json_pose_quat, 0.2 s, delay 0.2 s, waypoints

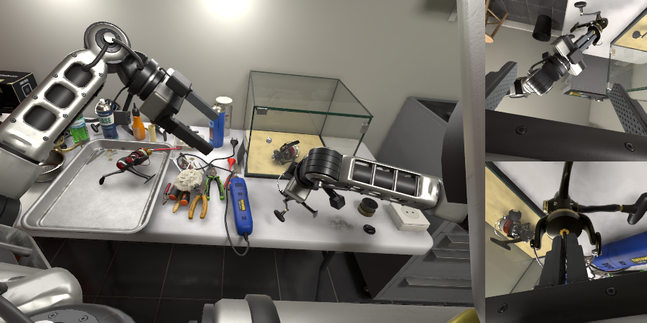R 534 -45 130, 60 -1 -80, -69 49 -52, 4. L 457 180 329, 1 -77 -63, 100 -2 3, 110. Camera 36 144 579, 79 -7 -61, -1 -100 10
{"right": {"position": [0.534, -0.045, 0.130], "rotation": [0.271, -0.476, 0.821, -0.162], "gripper": 0.004}, "left": {"position": [0.457, 0.180, 0.329], "rotation": [0.310, 0.649, 0.629, -0.296], "gripper": 0.110}}

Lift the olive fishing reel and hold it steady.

{"right": {"position": [0.529, -0.045, 0.165], "rotation": [0.256, -0.280, 0.922, -0.075], "gripper": 0.000}, "left": {"position": [0.472, 0.155, 0.314], "rotation": [0.335, 0.748, 0.505, -0.269], "gripper": 0.107}}
